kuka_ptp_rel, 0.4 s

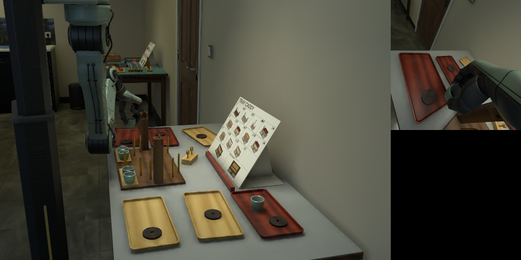R joints -69 6 127 -28 -104 35, 320 395 136, 1 1 -100, 94 34 1, 36, tips 20 29 148, 31 84 150, 8 85 150, -13 51 67. Torso joints 645. Base. Camera -150 -1296 648, 42 86 -31, 90 -43 2

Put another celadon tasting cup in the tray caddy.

PTP_REL {A1 -5.69, A2 -14.44, A3 8.46, A4 -2.09, A5 3.09, A6 6.86}
GRIP(21.5)
